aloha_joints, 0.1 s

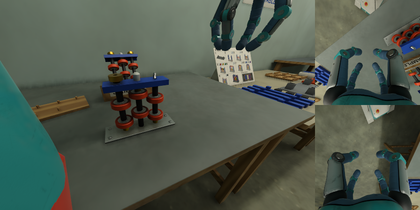R joints 130 80 -119 126 117 -71 37, 354 -286 219, 0 0 -100, 94 33 0, 57, tips 0 -35 123, 35 0 123, 0 35 123, -35 0 123. L joints 90 45 -62 106 -80 100 -112, 407 117 219, 0 0 -100, -98 21 0, 40, tips 0 26 123, 26 0 123, 0 -27 123, -26 0 123. Torso joints 448. Base. Head 44 30. Camera 140 62 216, 62 60 -50, 69 -72 0
[1.570, 0.790, -1.077, 1.849, -1.393, 1.747, -1.950, 0.31, 0.000, 0.026, 0.123, 0.026, 0.000, 0.123, 0.000, -0.027, 0.123, -0.026, 0.000, 0.123, 2.271, 1.404, -2.078, 2.197, 2.036, -1.246, 0.641, 0.45, 0.000, -0.035, 0.123, 0.035, 0.000, 0.123, 0.000, 0.035, 0.123, -0.035, 0.000, 0.123, 0.448, 0.000, 0.000, 0.000, 0.767, 0.521]

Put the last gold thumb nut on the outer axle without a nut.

[1.545, 0.871, -1.070, 1.864, -1.386, 1.755, -1.913, 0.22, 0.000, 0.020, 0.121, 0.017, 0.000, 0.120, 0.000, -0.018, 0.120, -0.017, 0.000, 0.120, 2.275, 1.410, -2.079, 2.205, 2.035, -1.247, 0.645, 0.45, 0.000, -0.035, 0.123, 0.035, 0.000, 0.123, 0.000, 0.035, 0.123, -0.035, 0.000, 0.123, 0.448, 0.000, 0.000, 0.003, 0.767, 0.521]
